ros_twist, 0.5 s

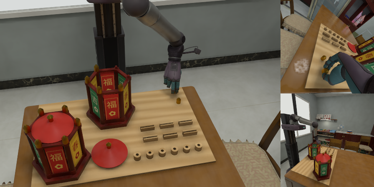R 384 261 835, 0 0 -100, 94 -34 0, 15, tips 15 32 124, 24 61 126, 6 62 126, -10 40 64, -21 40 58. Base. Camera 1427 -115 1756, -74 15 -65, 19 98 0

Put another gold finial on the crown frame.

twist: {linear: {x: -0.005, y: -0.164, z: 0.139}, angular: {x: 0.00, y: 0.00, z: 0.21}}
gripper: {position: 0.000}
thumb: {thumb_x: 0.000, thumb_y: 0.000, thumb_z: 0.000}
index: {index_x: 0.000, index_y: 0.000, index_z: 0.000}
middle: {middle_x: 0.000, middle_y: 0.000, middle_z: 0.000}
ring: {ring_x: -0.001, ring_y: 0.001, ring_z: -0.005}
little: {little_x: -0.001, little_y: 0.001, little_z: -0.005}
cmd_vel: {linear: {x: 0.000, y: 0.000}, angular: {z: 0.000}}
